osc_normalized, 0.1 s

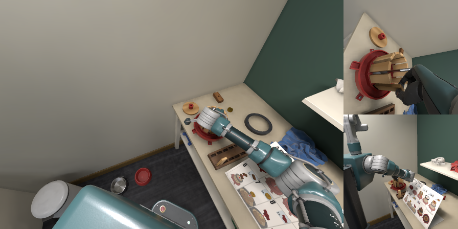R 573 -44 160, 10 -47 -88, 98 22 -1, 0, tips 15 38 123, 16 58 125, 7 45 63, -10 43 56, -22 41 51. Base. Camera 123 26 761, 55 23 -80, 39 -92 0

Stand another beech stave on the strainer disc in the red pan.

[-0.001, 0.001, -0.022, 0.000, 0.000, 0.000, 1.00, 0.000, 0.000, 0.000, 0.000, 0.000, 0.000, 0.000, 0.000, 0.000, 0.000, 0.000, 0.000, 0.000, 0.000, 0.000, 0.000, 0.000, 0.000]
